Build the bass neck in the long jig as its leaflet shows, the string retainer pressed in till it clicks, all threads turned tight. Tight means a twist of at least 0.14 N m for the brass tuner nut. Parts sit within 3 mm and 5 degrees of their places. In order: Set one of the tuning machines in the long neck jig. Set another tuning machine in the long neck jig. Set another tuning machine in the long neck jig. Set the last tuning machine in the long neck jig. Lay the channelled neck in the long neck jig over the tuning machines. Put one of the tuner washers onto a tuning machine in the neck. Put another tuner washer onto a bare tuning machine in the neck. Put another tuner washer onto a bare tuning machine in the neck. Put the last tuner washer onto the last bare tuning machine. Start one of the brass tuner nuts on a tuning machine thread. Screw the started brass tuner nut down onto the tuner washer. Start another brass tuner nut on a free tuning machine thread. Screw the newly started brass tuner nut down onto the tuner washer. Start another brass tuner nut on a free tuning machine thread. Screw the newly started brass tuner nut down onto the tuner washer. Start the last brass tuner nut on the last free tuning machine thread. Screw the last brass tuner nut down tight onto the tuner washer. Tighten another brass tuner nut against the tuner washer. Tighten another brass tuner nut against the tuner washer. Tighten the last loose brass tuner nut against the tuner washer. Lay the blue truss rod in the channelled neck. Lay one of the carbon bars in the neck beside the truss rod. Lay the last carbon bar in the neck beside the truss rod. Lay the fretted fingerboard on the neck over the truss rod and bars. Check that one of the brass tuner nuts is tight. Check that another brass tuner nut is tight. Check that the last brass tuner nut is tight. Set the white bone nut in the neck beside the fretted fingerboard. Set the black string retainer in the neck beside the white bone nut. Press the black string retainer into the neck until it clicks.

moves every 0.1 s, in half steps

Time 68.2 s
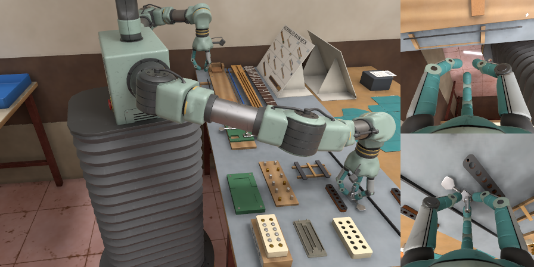C533 R612670422501600500465501594024t500480647i517510647m483510647e549594392 L499630592502600502549500413023t500520647i517490646m483490646e433579620

hold
Rt500504500i496498500m504498500
Rt500505500i496497500m504497500
Rt500505500i495497500m505497500
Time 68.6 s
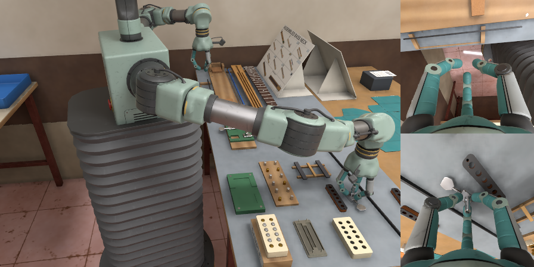C533 R612670422501600500465501594020t500482647i516509647m484509647e549594392 L498630592502600502549500413023t500520647i517490646m483490646e433579620

Rt500502499i497498498m503498498
Rt500506497i492496495m508495495
Rt500507496i490495494m510494494
Rt500507497i490495495m511494495
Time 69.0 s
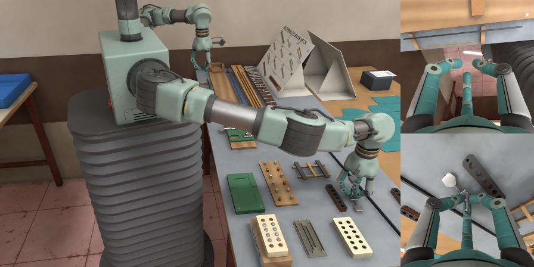C533 R612670422501600500465501594010t500486645i511506644m489506645e549594392 L499630592502600502549500413023t500520647i517490646m483490646e433579620

Ri494496497m506497497
hold
Rm506497497
Ri494496497m506496497
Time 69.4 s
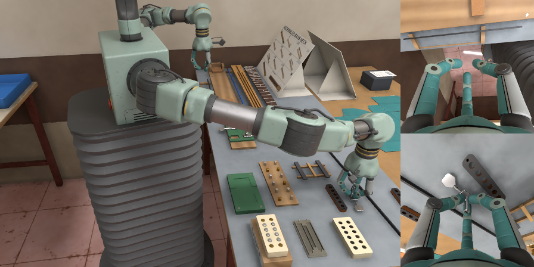C533 R612670422501600500465501594009t500486645i511506645m490506645e549594392 L499630592502600502549500413023t500520647i517490646m483490646e433579620

hold
Rt500506497m507496496
Ri493496496
R497494500i493495496
R497486500500498500500m507495496
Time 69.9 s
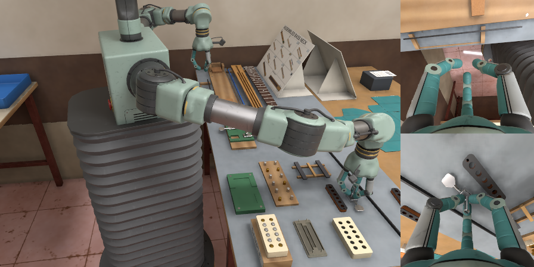C533 R612670422501600500465501594009t500486645i511506645m490506645e549594392 L499630592502600502549500413023t500520647i517490646m483490646e433579620

R494476502500494500500i492495496m508495496
R481468514500474500500t500507497
R464464532500448500500
R444464552497416500500t500508496i491494495m509495495
